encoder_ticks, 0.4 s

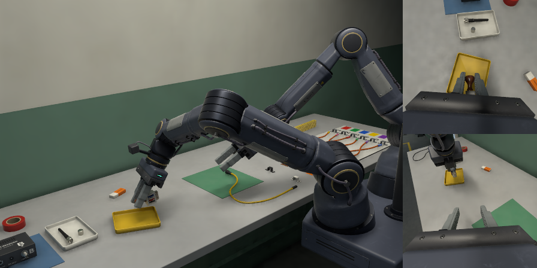R joints -47 50 -5 101 137 9 24, 442 240 924, 38 69 -61, 88 -47 1, 50. L joints 56 43 50 89 90 -69 100, 498 523 866, 12 49 -86, 97 -24 0, 21. Torso joints 463. Camera -480 1081 1428, 73 -61 -31, -64 -77 -2
1508,2614,1993,3197,3603,2148,2321,50,2688,2533,2618,3066,3073,1267,3182,21,463

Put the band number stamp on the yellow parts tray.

1509,2613,1994,3198,3602,2148,2321,50,2707,2596,2598,3009,3028,1307,3151,0,462
